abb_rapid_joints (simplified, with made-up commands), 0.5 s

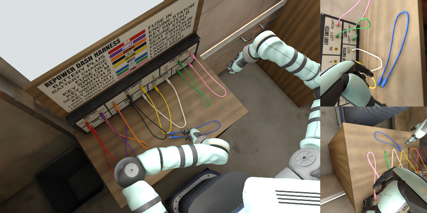R joints 45 74 -14 105 120 -106 -54, 520 -364 165, 56 -31 -77, -22 84 -50, 10, tips 14 23 90, 15 56 92, 6 36 62. L joints 101 21 -87 117 98 -124 121, 382 -28 75, 11 48 -87, -86 48 16, 50, tips 13 3 105, 13 -82 105, 5 -36 63. Torso joints 208. Base. Camera 302 155 1075, 25 -18 -95, -59 -81 0
T_ROB_R: MoveAbsJ [44.8,73.9,-14.2,104.6,119.7,-105.6,-53.7], v10, fine, tool0;
T_ROB_R: g_MoveTo 10.5;
T_ROB_R: Set_thumb [14.2,22.9,90.1];
T_ROB_R: Set_index [14.6,55.8,91.7];
T_ROB_R: Set_middle [5.5,36.1,61.7];
T_ROB_L: MoveAbsJ [100.8,20.5,-87.2,117.0,98.0,-124.4,121.0], v10, fine, tool0;
T_ROB_L: g_MoveTo 49.5;
T_ROB_L: Set_thumb [12.7,3.0,104.5];
T_ROB_L: Set_index [12.9,-81.9,105.0];
T_ROB_L: Set_middle [5.3,-36.4,62.7];
Set_torso [207.5];
Set_base [0.0,0.0,0.0];

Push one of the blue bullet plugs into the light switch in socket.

T_ROB_R: MoveAbsJ [44.3,73.9,-14.0,104.7,119.1,-105.3,-54.0], v10, fine, tool0;
T_ROB_R: g_MoveTo 10.6;
T_ROB_R: Set_thumb [15.0,22.9,90.0];
T_ROB_R: Set_index [14.7,55.7,91.8];
T_ROB_R: Set_middle [5.6,36.1,61.9];
T_ROB_L: MoveAbsJ [100.8,12.6,-91.3,108.2,100.4,-126.1,128.3], v80, fine, tool0;
T_ROB_L: g_MoveTo 49.4;
T_ROB_L: Set_thumb [12.5,2.6,104.2];
T_ROB_L: Set_middle [5.0,-36.6,62.6];
Set_base [0.1,0.0,0.0];
